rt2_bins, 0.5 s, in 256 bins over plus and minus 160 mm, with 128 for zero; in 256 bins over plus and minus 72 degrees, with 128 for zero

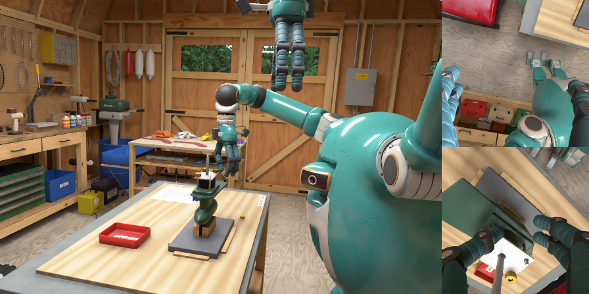R 397 -128 241, -1 1 -100, -54 84 1, 35, tips 0 -22 144, 12 30 147, -12 30 146. L 304 317 504, 0 0 -100, 0 -100 0, 126, tips 0 75 145, 12 -74 147, -12 -74 147. Base. Camera 384 862 485, 3 -98 -17, -100 -4 5

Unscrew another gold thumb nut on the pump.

0 141 123 128 128 128 128 159 128 126 128 128 128 128 128 128 128 128 128 128 128 128 128 0 128 128 128 128 128 128 128 128 128 128 128 128
